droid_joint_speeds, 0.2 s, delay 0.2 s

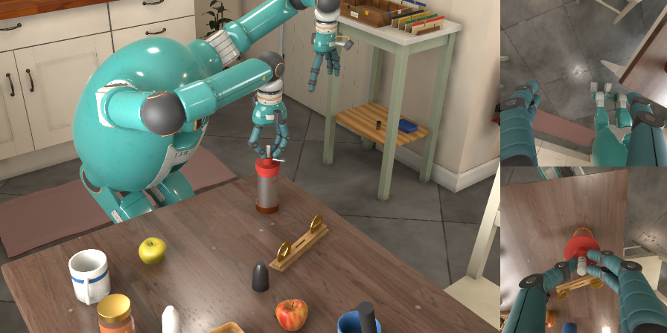R joints 132 61 -76 107 110 -94 14, 465 -91 171, 1 0 -100, 46 89 0, 11, tips 0 -15 143, 12 13 146, -12 12 143. L joints 153 90 -95 111 -61 99 -37, 438 271 240, 0 0 -100, 0 -100 0, 126, tips 0 75 145, 12 -74 147, -12 -74 147. Torso joints 335. Base. Camera 1125 -1238 922, -46 73 -51, 85 53 0

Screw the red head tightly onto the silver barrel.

[0.15, 0.03, -0.23, 0.03, 0.05, 0.16, 1.62, 1.00, 0.000, 0.000, 0.000, 0.000, 0.000, 0.000, 0.000, 0.000, 0.000, -0.01, 0.00, -0.01, 0.00, -0.01, -0.01, -0.01, 0.00, 0.000, 0.000, 0.000, 0.000, 0.000, 0.000, 0.000, 0.000, 0.000, 0.003, 0.000, 0.000, 0.00]
